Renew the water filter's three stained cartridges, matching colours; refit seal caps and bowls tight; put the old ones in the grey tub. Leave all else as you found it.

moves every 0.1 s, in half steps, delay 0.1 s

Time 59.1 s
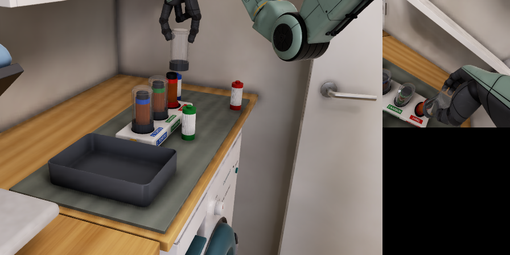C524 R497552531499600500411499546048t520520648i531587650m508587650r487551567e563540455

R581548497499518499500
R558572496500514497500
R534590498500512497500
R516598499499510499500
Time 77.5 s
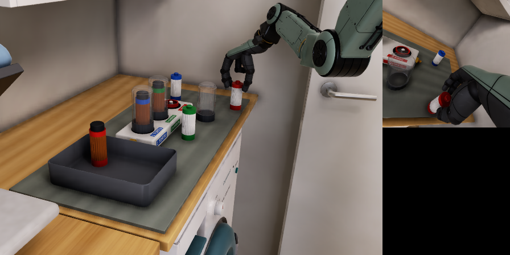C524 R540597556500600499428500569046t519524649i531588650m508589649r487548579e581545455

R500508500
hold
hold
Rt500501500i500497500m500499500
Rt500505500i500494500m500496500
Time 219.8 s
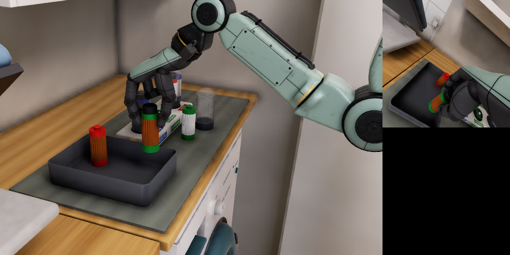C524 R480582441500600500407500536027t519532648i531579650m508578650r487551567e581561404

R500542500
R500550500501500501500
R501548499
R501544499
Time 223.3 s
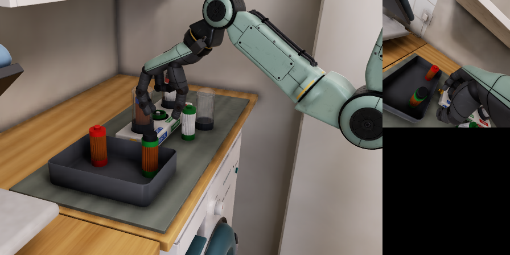C524 R487581458499600500409499541048t519523649i531590650m508590650r487548580e581561406

R537488595501510499500
R536488594501510499500
R536488594501508499500
R534496590501508499500
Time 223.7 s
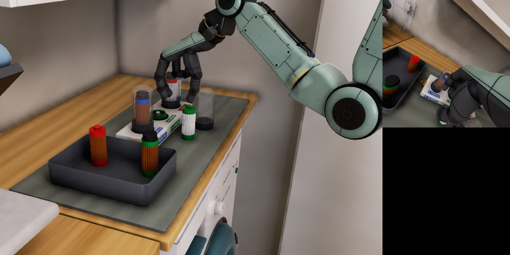C524 R495578479499600500412499548048t519523649i531590650m508590650r487548580e578560412

R529514578501508499500
R521526555501508499500
R510528527
R504522507
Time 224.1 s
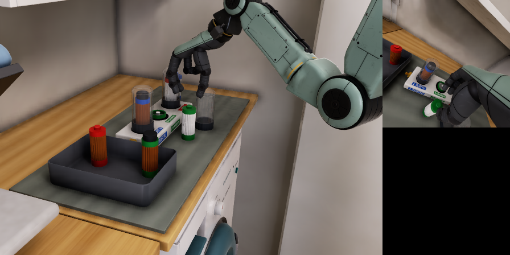C524 R501582494500600500415500553048t519523649i531590650m508590650r487548580e576558419

R500510500501502501500
hold
R500500500
hold
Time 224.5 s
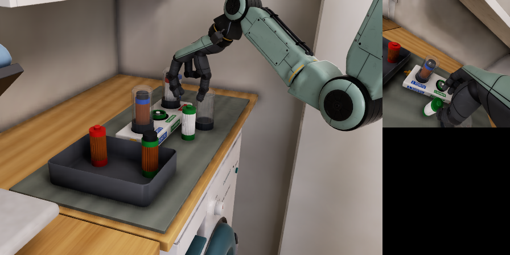C524 R501584494499600500415499553048t519523649i531590650m508590650r487548580e577559418

R500508500t500501500i500499500m500499500
R499518499500500497500
R499530499
R500540500500500500500
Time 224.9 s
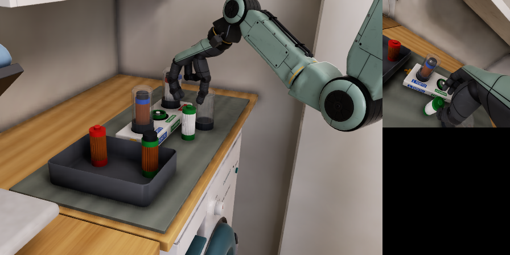C524 R501586494500600500415500553047t519523649i531589650m508589650r487548580e577559418

R501546501
R500542500
R500534500
R501524499
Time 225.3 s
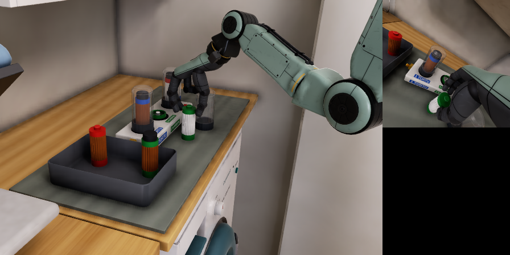C524 R501596494500600500415500553046t519523649i531589650m508589650r487548580e579559416

R500512500
hold
R500502500
hold
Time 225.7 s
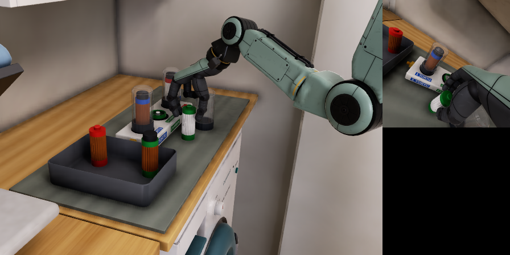C524 R501598494500600500415500553046t519523649i531589650m508589650r487548580e579559415

hold
Rt500503500i500496500m500497500
Rt500505500i500494500m500495500
Ri500494500m500495500
Rt500504500i500494500m500495500
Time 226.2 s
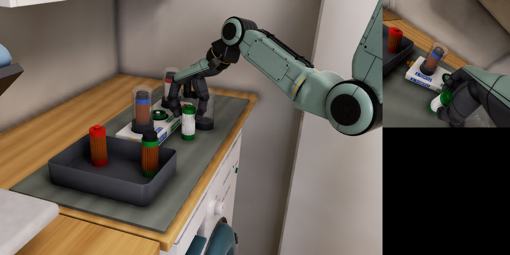C524 R501598494500600500415500553041t519526649i531585650m508586650r487548580e579559415

Rt500504500i500494500m500495500
Rt500504500i500494500m500495500
Rt500499500i500499500m500495500
Rm500495500
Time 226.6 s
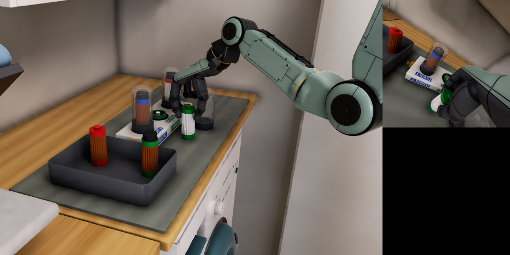C524 R501598494500600500415500553031t519529649i531579651m508580650r487548580e579559415

Rt501502500i500497500m501500500
Rt501510498i499494499m500499499r500500499
Rt501514497i499493498m500497498r500500496
Rt501514497i499493498m500495498
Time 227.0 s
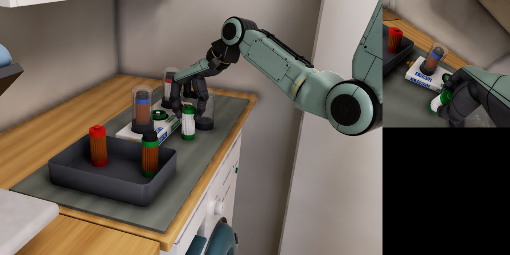C524 R501598494500600500415500553030t519529649i531577651m508578650r487548580e579559415

R500490500t501514497i499492497m500495498r500500496
R500474500r500500497
R496454501i499492498r500500497
R491434506t501515497r500500497
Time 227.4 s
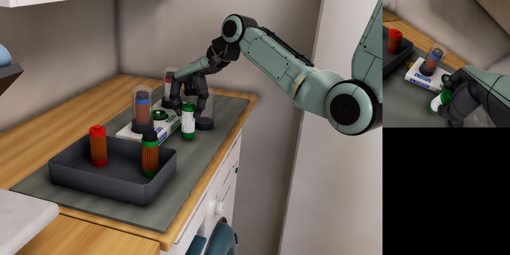C524 R501596494500600500415500553028t519530648i531577650m508577649r487548574e579559416

R477430514500498500500t502516497i499491498m500494498r500501497
R454442528t502516496r500501497
R437458539t502517496i498490497m499493498r500501497
R430470543t502518496r500501498
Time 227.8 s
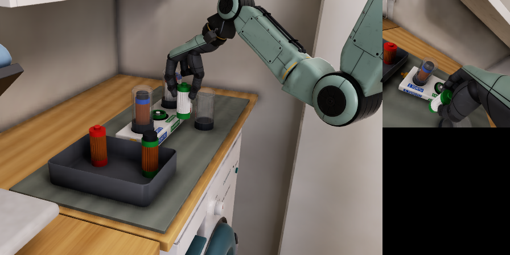C524 R494581499500600500415500553028t519531649i531577650m508577649r487549570e570556426

R432480542500498500500i498489497m499493497r500501498
R439490537m500493497r500502499
R457504525
R480516511
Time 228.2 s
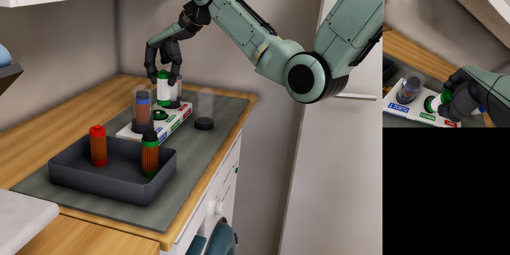C524 R481578507500600500415501552027t519531649i531577650m508577649r487551568e561551434

R496518504
hold
R501502499
hold
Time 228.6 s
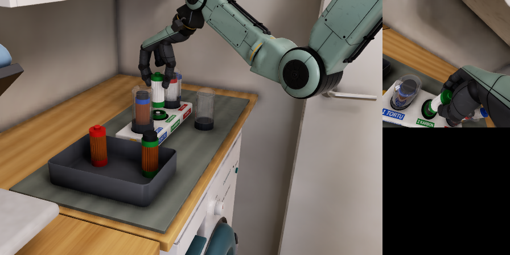C524 R478581508500600500415500552027t519530649i531577650m508577649r487552568e560550435

hold
R500502500
R501506499
R501508499
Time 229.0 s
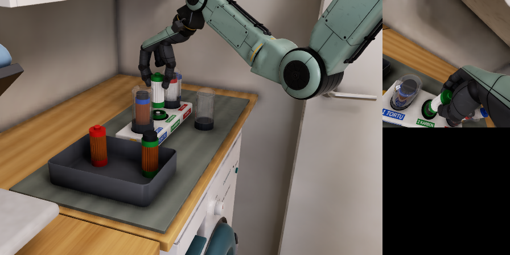C524 R478581508500600500415500552027t519530649i531577650m508577649r487552568e560550435

R501510499
R500510500
R500510500
R500508500
